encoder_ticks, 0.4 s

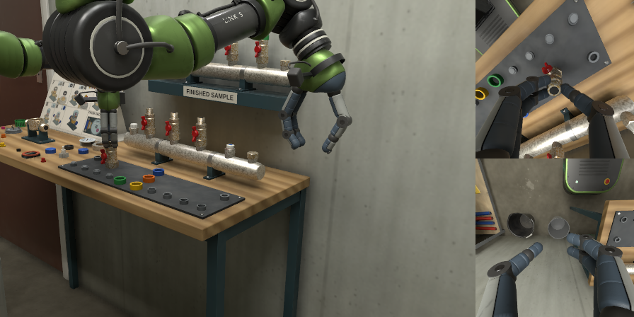R joints 9 -12 120 -39 -95 -111, 378 -334 195, 0 0 -100, -8 100 0, 37, tips 0 -28 146, 12 27 147, -12 27 147. L joints 5 -11 98 -31 -60 -127, 434 301 75, 0 0 -100, 66 75 0, 14, tips 0 17 145, 12 -14 147, -12 -14 147. Torso joints 790. Base. Camera -298 -688 375, 77 58 -28, 61 -79 3
2145,1909,3412,1607,962,780,37,0,-28,146,12,27,147,-12,27,147,2106,1924,3169,1697,1365,600,14,0,17,145,12,-14,147,-12,-14,147,790,0,0,2048

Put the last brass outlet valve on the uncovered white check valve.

2145,1909,3412,1607,962,780,37,0,-28,146,12,26,147,-12,26,147,2046,1928,3218,1684,1288,627,0,0,11,143,12,-10,145,-12,-9,145,790,0,0,2048
